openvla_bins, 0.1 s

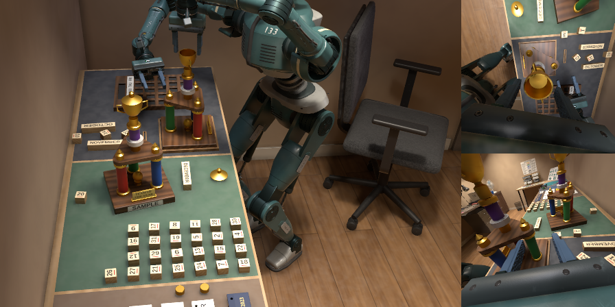R -268 -238 2007, 33 77 -55, -93 19 -30, 54. L -141 -342 1863, -4 79 61, -99 -13 11, 67. Base. Camera 1202, 4 -80 -60

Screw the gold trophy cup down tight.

128 128 128 128 128 128 126 128 132 131 129 112 115 154 128 128 128
